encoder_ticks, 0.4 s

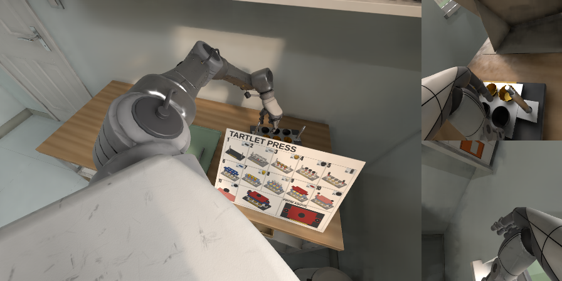R joints 85 71 -34 91 -102 101 -145, 611 -283 604, 0 0 -100, 100 0 0, 104, tips 9 -10 133, 25 112 135, 7 113 135, -11 113 131. L joints 56 60 -93 50 -29 60 66, 638 401 63, 1 0 -100, -8 100 0, 34, tips 13 -15 134, 16 -85 136, 7 -47 80, -11 -43 71. Torso joints 818. Base. Head 58 53. Camera 97 64 709, 32 51 -80, 84 -54 0
3010,2851,1656,3083,885,3201,401,104,9,-10,133,25,112,135,7,113,135,-11,113,131,2689,2725,993,2618,1722,2736,2804,34,13,-15,134,16,-85,136,7,-47,80,-11,-43,71,818,0,0,2048,2704,2648

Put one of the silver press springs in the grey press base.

3010,2851,1656,3083,885,3201,401,104,9,-10,133,25,112,135,7,113,135,-11,113,131,2691,2726,993,2618,1723,2739,2807,35,13,-15,134,16,-85,136,7,-47,80,-11,-43,71,818,0,0,2048,2704,2648
